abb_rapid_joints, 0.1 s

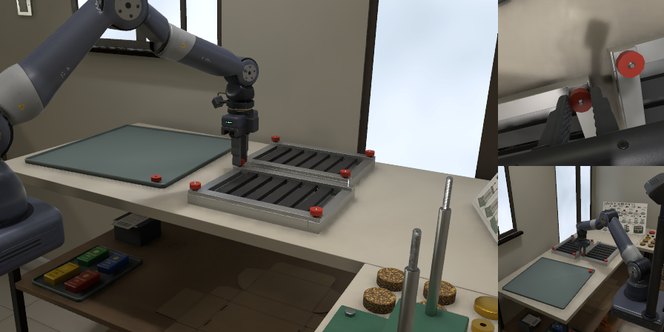R joints 26 58 54 0 68 -117, 594 -256 50, -1 -1 -100, 100 2 -1, 25. Torso joints 511. Base. Camera -505 -889 445, 83 46 -31, 49 -87 1
MoveAbsJ [25.5,57.5,54.3,-0.4,68.4,-116.7], vmax, fine, tool0;
g_MoveTo 25.2;
Set_torso [511.2];
Set_base [0.0,0.0,0.0];

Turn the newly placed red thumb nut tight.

MoveAbsJ [25.6,57.7,54.0,-0.3,68.8,-94.5], vmax, fine, tool0;
g_MoveTo 18.2;
